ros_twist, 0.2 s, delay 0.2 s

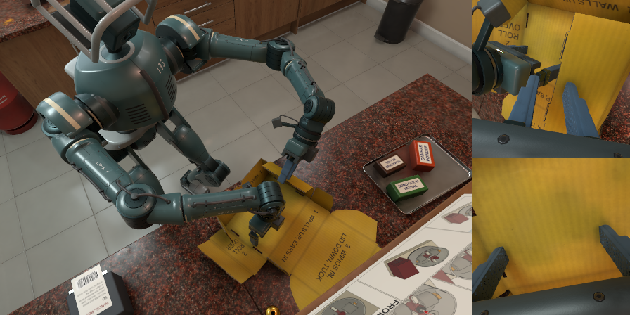R 571 -47 15, 0 0 -100, 1 100 0, 105. L 552 66 141, -1 -58 -81, 1 81 -58, 29. Base. Camera 713 -310 849, -37 41 -84, 79 62 -5

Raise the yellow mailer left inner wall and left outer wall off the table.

right_twist: {linear: {x: 0.000, y: 0.000, z: 0.000}, angular: {x: 0.00, y: 0.00, z: 0.00}}
right_gripper: {position: 0.105}
left_twist: {linear: {x: 0.071, y: 0.179, z: 0.004}, angular: {x: 0.44, y: -0.26, z: -0.53}}
left_gripper: {position: 0.049}
cmd_vel: {linear: {x: 0.000, y: 0.000}, angular: {z: 0.00}}
